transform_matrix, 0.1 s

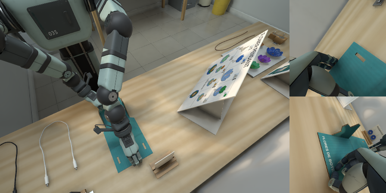R 368 12 0, 1 1 -100, 84 55 2, 0, tips 14 31 90, 15 48 92, 6 36 62, -8 34 56. L 642 41 13, -3 1 -100, -100 1 3, 81, tips 13 10 103, 18 -89 104, 3 -90 105, -11 -90 102. Base. Camera 805 54 608, -52 24 -82, 47 88 -5
right matrix: -0.549 0.836 0.014 0.368 0.836 0.549 0.009 0.012 0.000 0.017 -1.000 0.000; gripper: 0.000; thumb: 0.014 0.031 0.090; index: 0.015 0.048 0.092; middle: 0.006 0.036 0.062; ring: -0.008 0.034 0.056
left matrix: -0.015 -0.999 -0.030 0.642 -1.000 0.015 0.010 0.041 -0.009 0.030 -1.000 0.013; gripper: 0.081; thumb: 0.013 0.010 0.103; index: 0.018 -0.089 0.104; middle: 0.003 -0.090 0.105; ring: -0.011 -0.090 0.102
base: 0.000 0.000 0.000

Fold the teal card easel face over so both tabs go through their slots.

right matrix: -0.549 0.836 0.008 0.368 0.836 0.549 -0.001 0.010 -0.006 0.006 -1.000 -0.006; gripper: 0.004; index: 0.012 0.060 0.099; ring: -0.008 0.034 0.055
left matrix: -0.015 -0.999 -0.033 0.634 -1.000 0.015 0.009 0.040 -0.009 0.033 -0.999 0.012; middle: 0.004 -0.090 0.105
